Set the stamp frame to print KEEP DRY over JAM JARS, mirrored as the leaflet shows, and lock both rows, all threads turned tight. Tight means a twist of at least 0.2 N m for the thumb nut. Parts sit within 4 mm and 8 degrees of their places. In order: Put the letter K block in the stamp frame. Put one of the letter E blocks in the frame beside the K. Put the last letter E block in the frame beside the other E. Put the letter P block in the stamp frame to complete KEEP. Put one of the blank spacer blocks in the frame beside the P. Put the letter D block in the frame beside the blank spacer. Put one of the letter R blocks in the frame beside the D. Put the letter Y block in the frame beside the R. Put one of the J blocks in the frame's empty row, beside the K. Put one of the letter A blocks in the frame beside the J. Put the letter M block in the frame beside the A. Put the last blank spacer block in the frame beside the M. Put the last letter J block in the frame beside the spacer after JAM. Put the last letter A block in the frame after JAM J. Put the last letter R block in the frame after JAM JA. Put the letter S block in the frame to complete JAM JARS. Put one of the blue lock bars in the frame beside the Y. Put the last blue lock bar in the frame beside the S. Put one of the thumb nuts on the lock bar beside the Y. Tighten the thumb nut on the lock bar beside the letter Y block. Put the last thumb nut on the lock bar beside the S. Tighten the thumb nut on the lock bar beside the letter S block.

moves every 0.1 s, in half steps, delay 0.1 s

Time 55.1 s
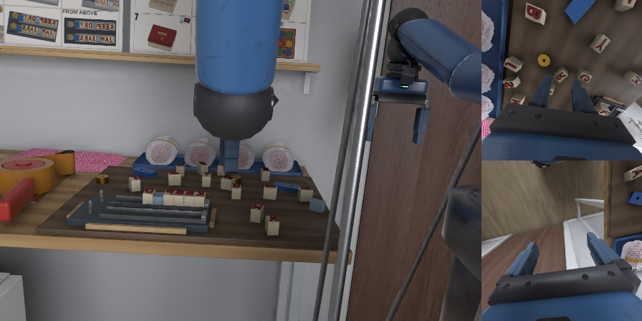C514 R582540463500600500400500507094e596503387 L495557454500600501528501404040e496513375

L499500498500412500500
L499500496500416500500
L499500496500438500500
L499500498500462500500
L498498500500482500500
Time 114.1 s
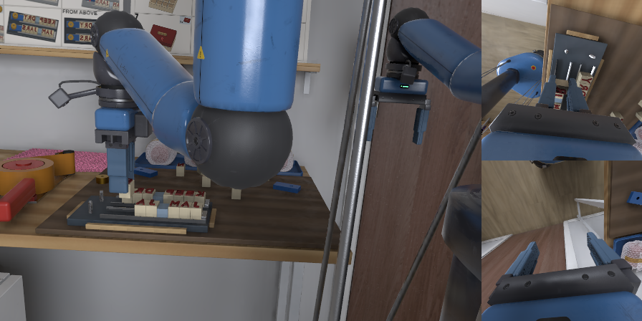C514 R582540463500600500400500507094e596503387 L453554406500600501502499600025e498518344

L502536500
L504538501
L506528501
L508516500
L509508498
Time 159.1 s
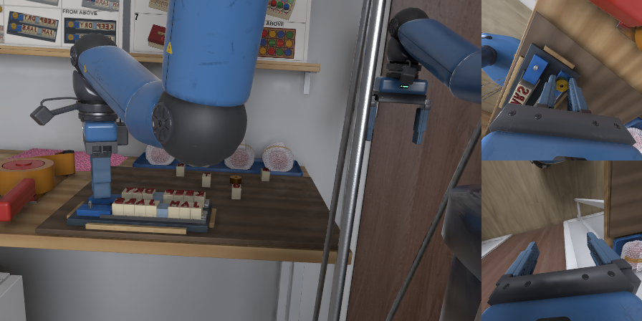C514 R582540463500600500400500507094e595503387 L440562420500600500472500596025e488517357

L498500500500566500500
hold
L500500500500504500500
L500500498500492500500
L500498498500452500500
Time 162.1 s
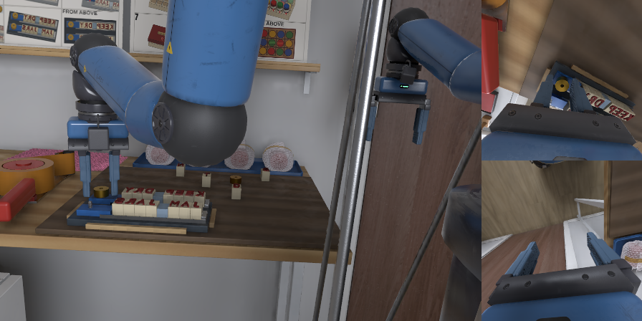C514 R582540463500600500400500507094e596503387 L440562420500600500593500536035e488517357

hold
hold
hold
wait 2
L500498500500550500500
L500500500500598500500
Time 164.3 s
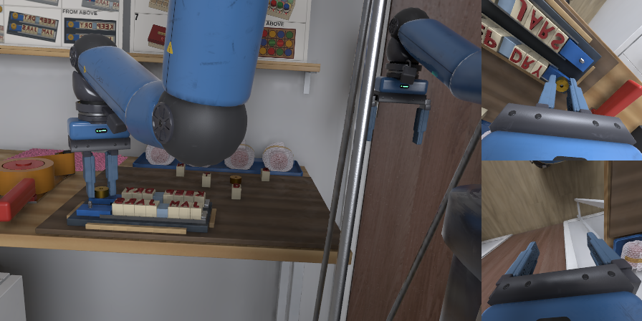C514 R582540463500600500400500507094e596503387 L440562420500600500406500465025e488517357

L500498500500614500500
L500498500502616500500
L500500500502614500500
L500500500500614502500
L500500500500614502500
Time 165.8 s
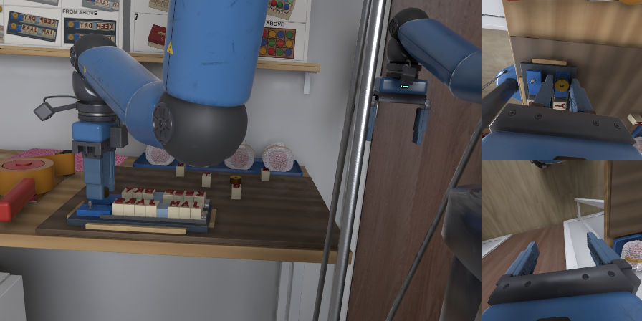C514 R582540463500600500400500507094e596503387 L440562420500600501510499600035e488517357

L500500498500390500500
L500500498500386498500
L500498500500386498500
L500500500500386500500
L500500500500386500500
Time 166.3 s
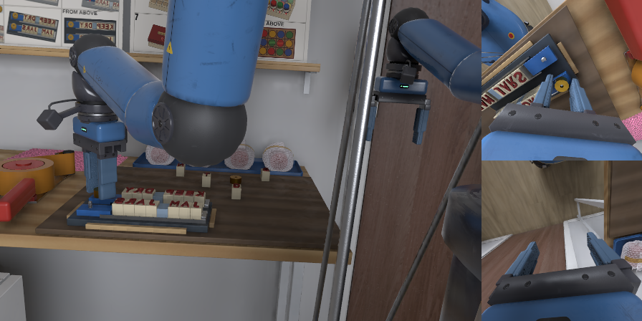C514 R582540463500600500400500507094e596503387 L440562420500600501422500562035e488517357

L500500500500386500500
L500498500500386498500
L500498500500386498500
L500500500500386500500
L500500500500386500500
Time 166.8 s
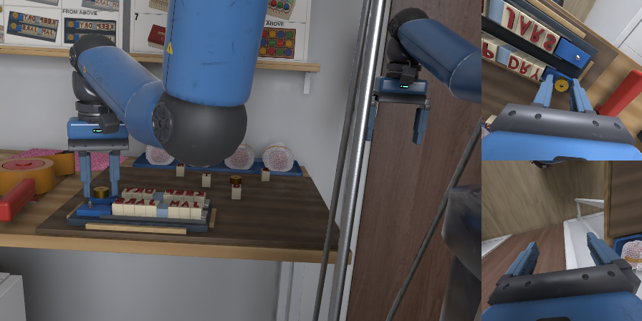C514 R582540463500600500400500507094e596503387 L440562420500600501409500459035e488517357

L500500498500386498500
L500498498500386498500
L500500500500386500500
L500500500500386500500
L500500500500386498500
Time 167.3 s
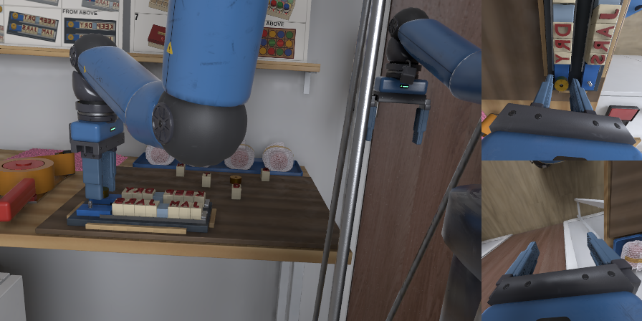C514 R582540463500600500400500507094e596503387 L440562420500600501494501400035e488517357

L500498500500386498500
L500498500500386500500
L500500500500386500500
L500500500500386500500
L500500500500386500500
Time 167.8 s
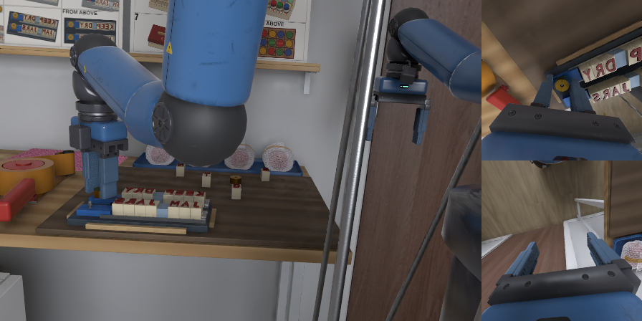C514 R582540463500600500400500507094e596503387 L440562420500600501586500448035e488517357

L500500500500386500500
L500500498500394498478
L500498498500434498500
hold
hold
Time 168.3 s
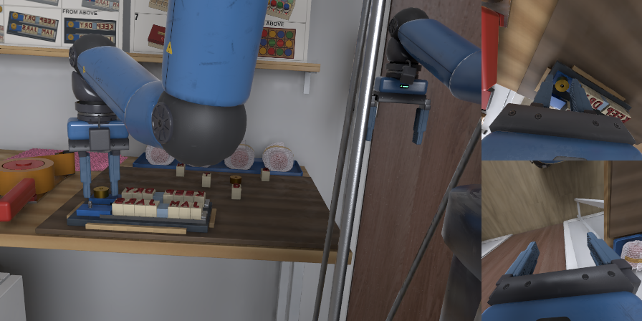C514 R582540463500600500400500507094e596503387 L440562420501600501592499538035e488517357

L500500500500500502500
hold
L500500500500508500500
L500500500500550500500
L500500500502594500500
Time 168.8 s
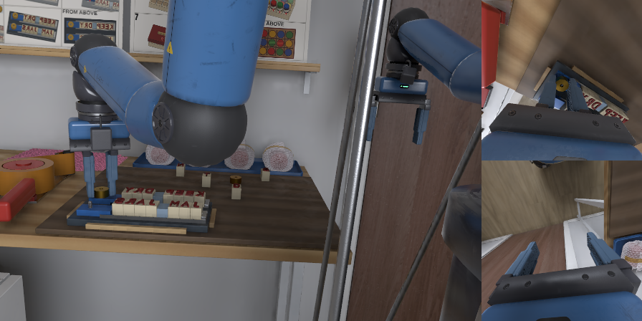C514 R582540463500600500400500507094e596503387 L440562420500600500593500537025e488517357

L500500500502612500500
L500500500500614502500
L500500500500614502500
L500500500500616500500
L500500500500616500500
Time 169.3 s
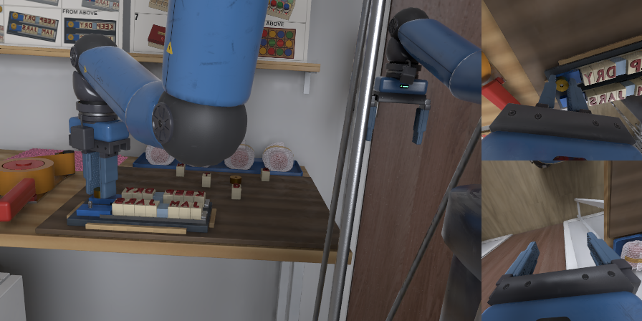C514 R582540463500600500400500507094e595503387 L440562420500600500581500442025e488517357

L500500500500616500500
L500500500500616500500
L500500500500616500500
L500500500500616500500
L500500500500616500500
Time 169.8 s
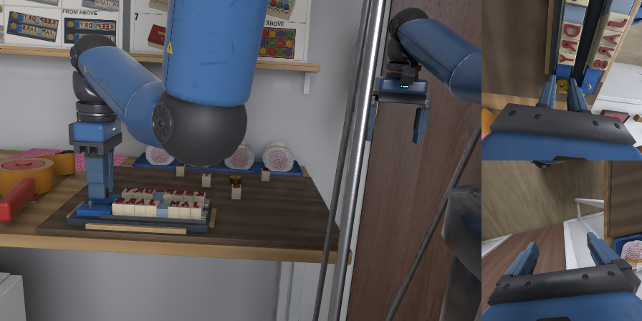C514 R582540463500600500400500507094e596503387 L440562420500600500484500401025e488517357

L500500500500616500500
L500500500500616500500
L500498500500614500500
L500498500500616500500
L500498500500616500500
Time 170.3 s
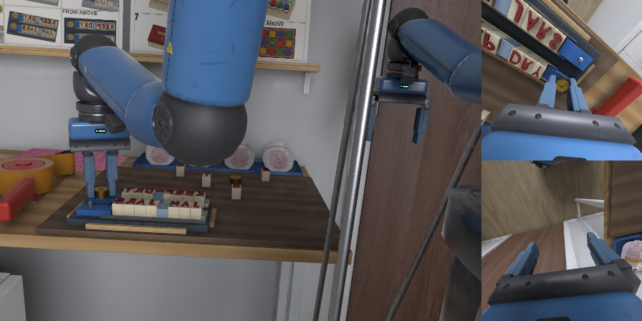C514 R582540463500600500400500507094e596503387 L440562420500600500405500469025e488517357

L500498500500610500500
L498498500500582500500
L498498500500554500500
L498498500500542500500
L498498500500540500500
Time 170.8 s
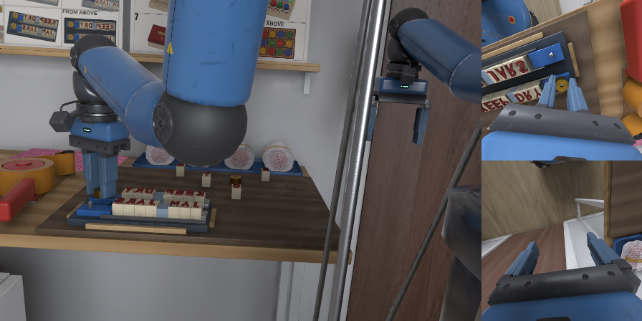C514 R582540463500600500400500507094e596503387 L440563420500600501415500553025e488517357

L498498500500540500500
L498498500500540500500
L498498500500538500500
L498498500500540500500
L500498500500542502500
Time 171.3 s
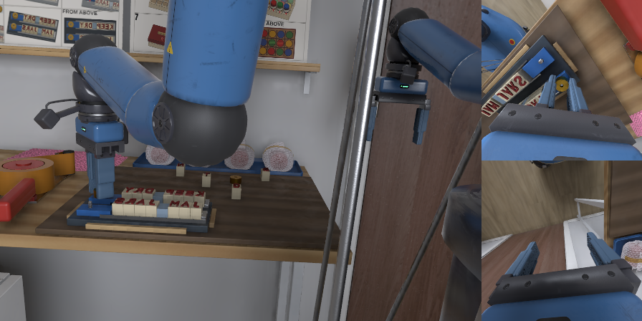C514 R582540463500600500400500507094e596503387 L440563420500600501440500580025e488517357

L500498500500538502500
L500500500500522500500
hold
L500500500500502500500
hold
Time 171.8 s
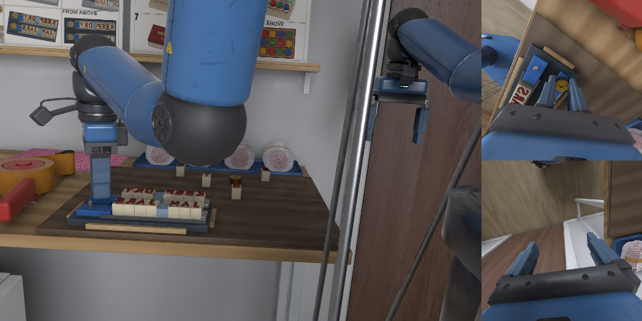C514 R582540463500600500400500507094e595503387 L440562420500600500461500592025e488517357

L500500500502500500513
hold
L500500500500500500500
hold
L500496500
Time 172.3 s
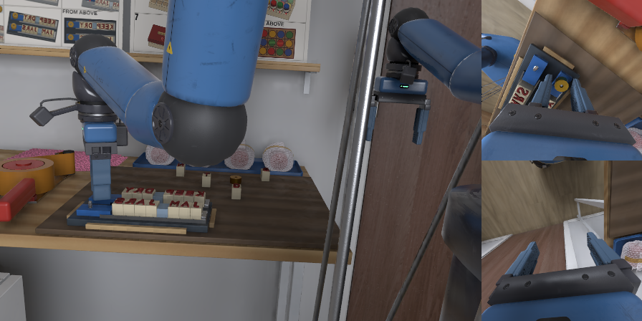C514 R582540463500600500400500507094e595503387 L440563420500600501462499592038e488517357

L500484498
L502472500500498500500
L512474509500488500500
L526482519500472500503
L547488536500444500500
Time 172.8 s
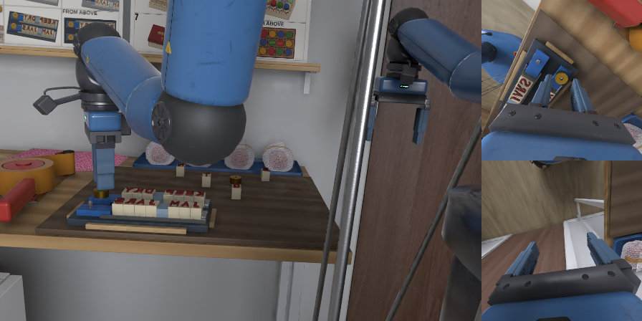C514 R582540463500600500400500507094e596503387 L441558421500600501455499590038e487517358

L568494551500422498500
L577496558500412498500
L576496560500410498500
L576498560500408498500
L577498558500406498500
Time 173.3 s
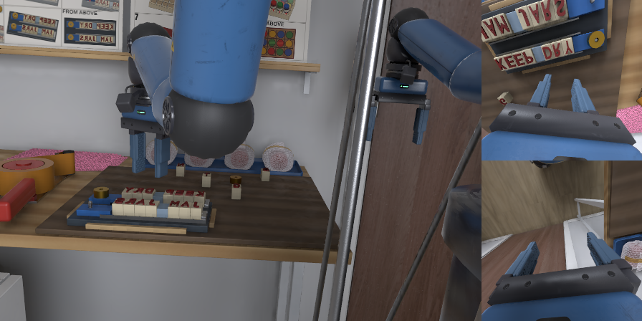C514 R582540463500600500400500507094e595503387 L460556436500600500406500534041e489516362

L576498560500406498500
L576500560500406498500
L576500560500404498500
L577500558502404499500
L577502558502402499500
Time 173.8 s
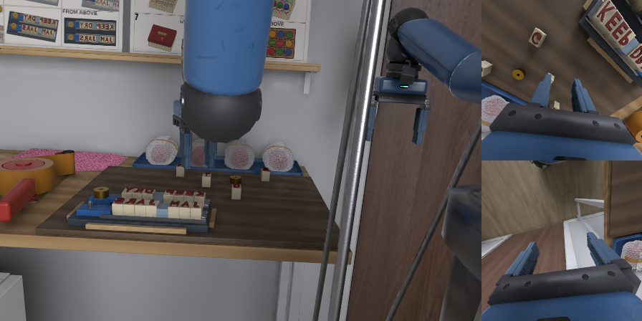C514 R582540463500600500400500507094e595503387 L482556452500600500415500447041e492514373

L577502558500402498500
L568502551500414498500
L546500538500438498500
L526500521500464498500
L510500509502484500500
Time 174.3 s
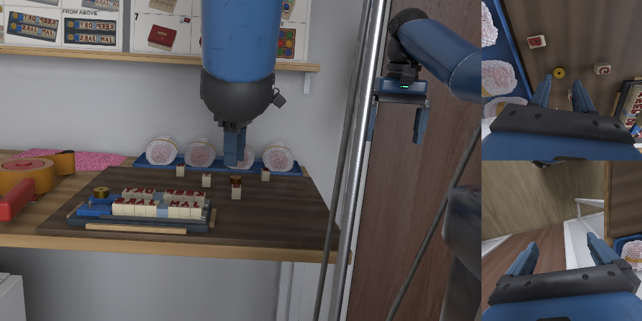C514 R582540463500600500400500507094e595503387 L499557465500600500474500404041e497509385

hold
hold
hold
L500512500500516500500
L500526500500528500500
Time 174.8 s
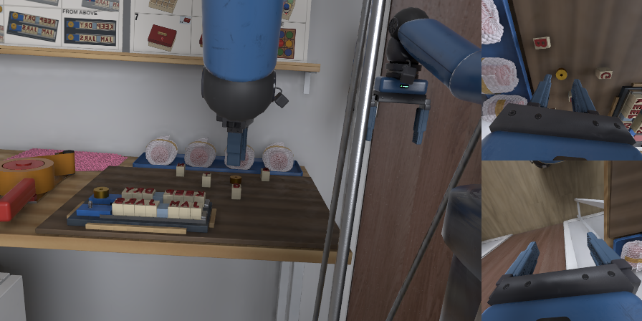C514 R582540463500600500400500507094e595503387 L499557465500600501476501403041e498509386

L500538500500522500500
L500542500500510500500
L500534500
L500522500500500500471
hold
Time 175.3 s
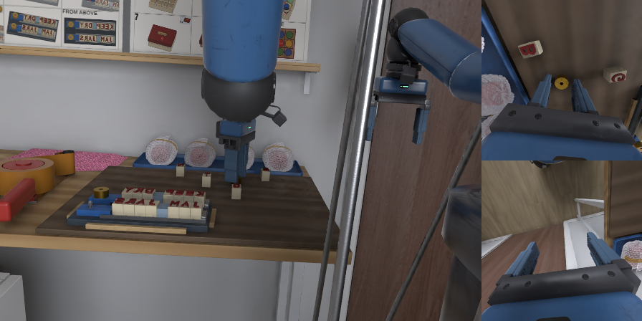C514 R582540463500600500400500507094e596503387 L499567466500600500463500407041e498509385

L500502500
hold
hold
hold
L500496498
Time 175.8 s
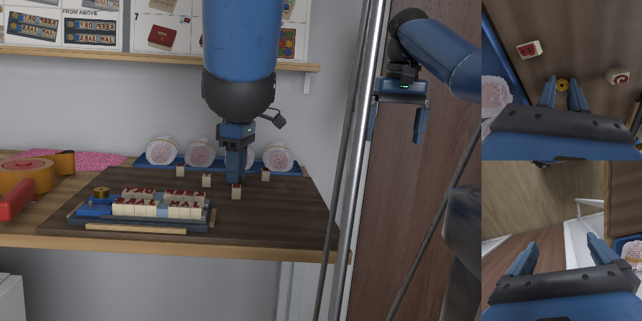C514 R582540463500600500400500507094e596503387 L499568466500600500463500407025e497509385

L500484498
L500468500
L500458500
L499456498
L489464487500488500500
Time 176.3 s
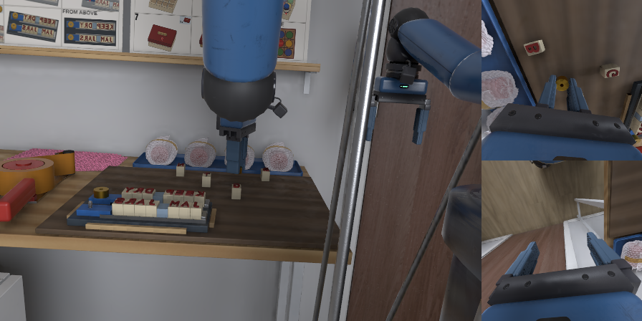C514 R582540463500600500400500507094e596503387 L499561465500600501463501407025e498509385

L474474473500472500500
L448486450500448498500
L428492431500424498500
L421496419498414500500
L419498417498410500500
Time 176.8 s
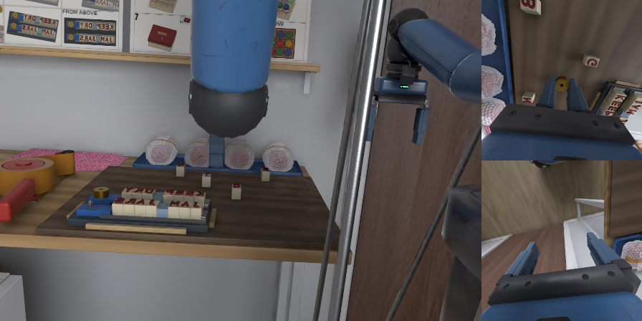C514 R582540463500600500400500507094e596503387 L486555453501600501509501400025e494513376

L419500419500408500500
L420500421500406500500
L420500421498404501500
L419502419498402501500
L419502419498400500500
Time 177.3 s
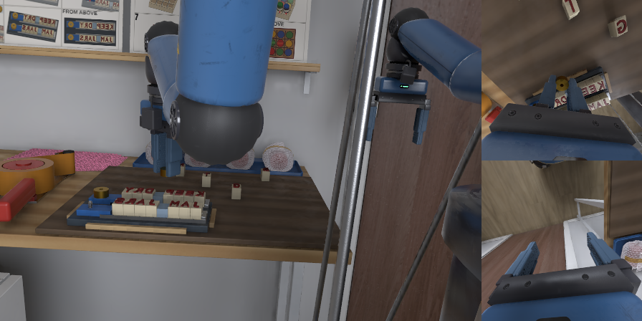C514 R582540463500600500400500507094e596503387 L464555431500600501584500445025e492517359

L419502419500398500500
L419504420500398500500
L422506423498402500500
L442506443498424501500
L465506465498454501500
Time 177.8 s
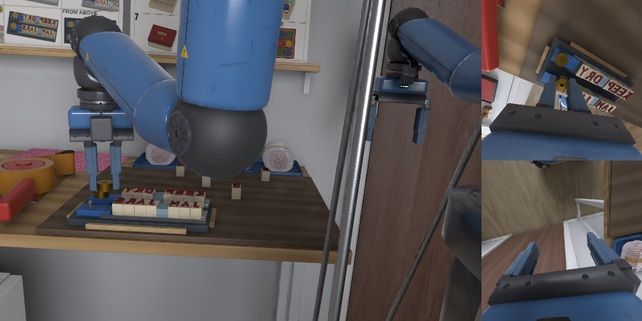C514 R582540462500600500400500507094e596503387 L443556410501600501594499535025e493518350

L483508484498478501500
L493508496
L500506500
hold
hold
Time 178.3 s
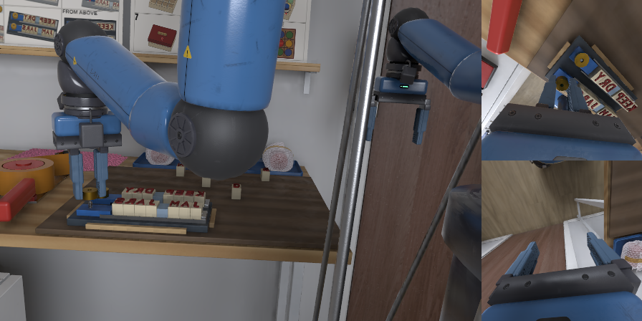C514 R582540463500600500400500507094e596503387 L440558406500600500587500549025e493518350

hold
L500500502
L500504502
L500508500
L500510498
L500510498
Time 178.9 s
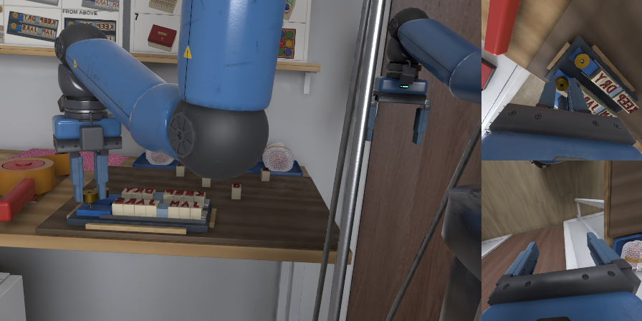C514 R582540463500600500400500507094e596503387 L440560407500600500587500549025e493518349

L500510500
L500508500
L500504500502500500500
hold
hold
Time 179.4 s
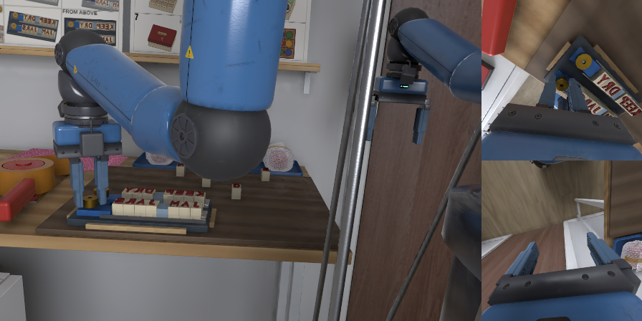C514 R582540463500600500400500507094e595503387 L440562406500600501587500549025e494518349

L500500502500548500500
L500500502500596500500
L500500502500612500500
L500500502500616500500
L500500500500616500500
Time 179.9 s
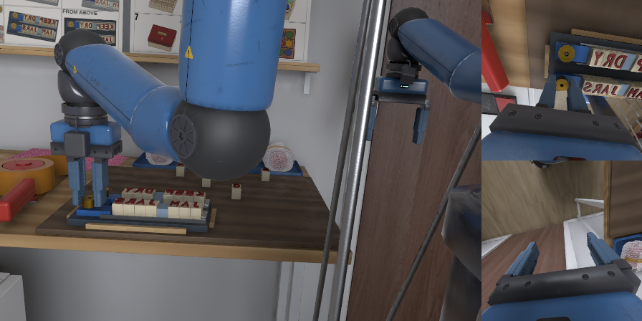C514 R582540462500600500400500507094e595503387 L439562406500600500598500482025e493518349

L500500500500614500500
L500500500500614500500
L500500500500614500500
L502500500500614500500
L502500500500614500500
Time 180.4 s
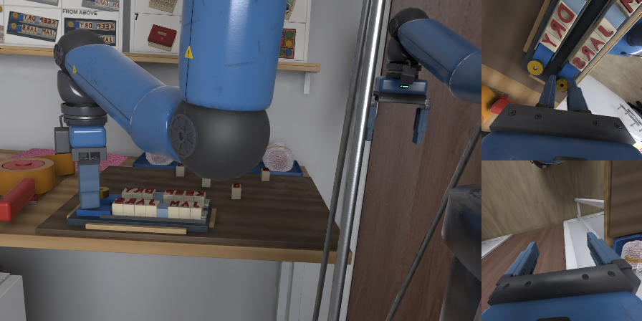C514 R582540463500600500400500507094e596503387 L439562407500600501530501404025e493518349

L502500500500614500500
L502500500500614500500
L502500499500614500500
L500500498500614500500
L500500498500614502500
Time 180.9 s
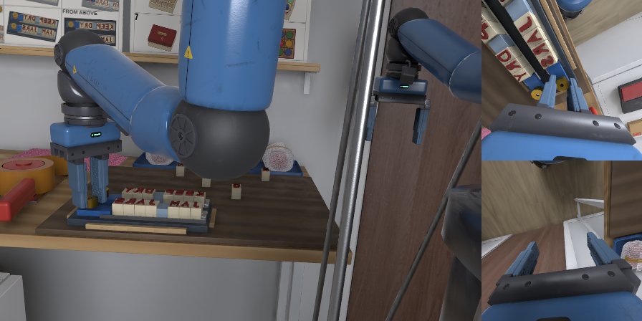C514 R582540463500600500400500507094e595503387 L439562407500600501429501429025e493518349

L500500498500616502500
L500500498500614500500
L500500498500614500500
L500500498500614502500
L500500498500614502500
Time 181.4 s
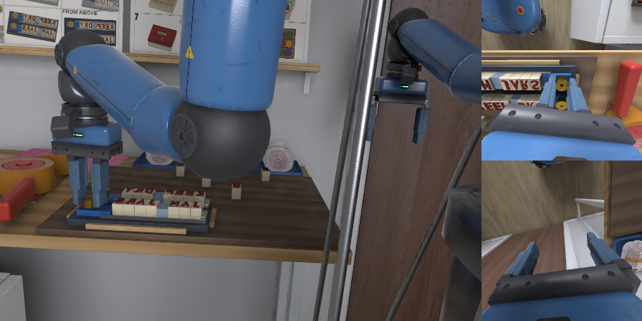C514 R582540463500600500400500507094e596503387 L440562407500600501405500531025e493518349

L499500498500614502500
L499500498500614502500
L499500498500614502500
L498500500500606502510
L498500500500566500500
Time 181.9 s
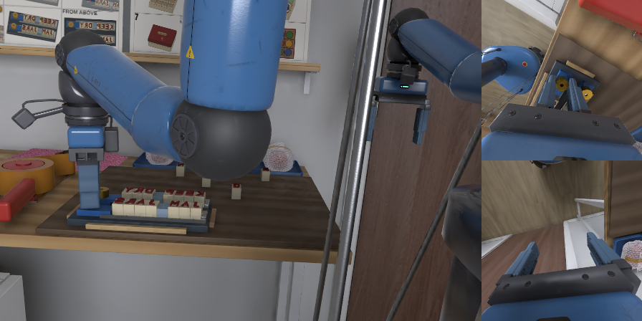C514 R582540463500600500400500507094e596503387 L440562407500600501482499598025e493518349

hold
hold
L498500500500500502500
hold
L500498500500492500500
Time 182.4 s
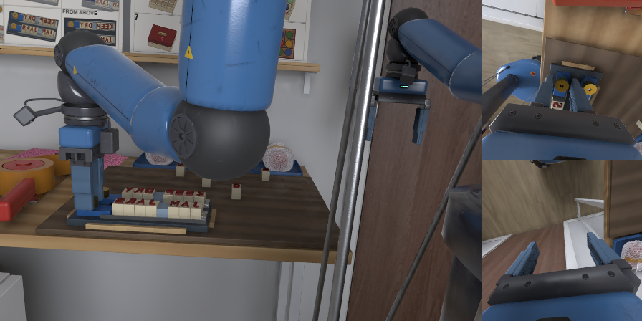C514 R582540463500600500400500507094e595503387 L439562406500600500502500600035e493518349

L502498500500452500500
L500500500500408500500
L500500500500390498500
L500500500500386498500
L500500500500384500500
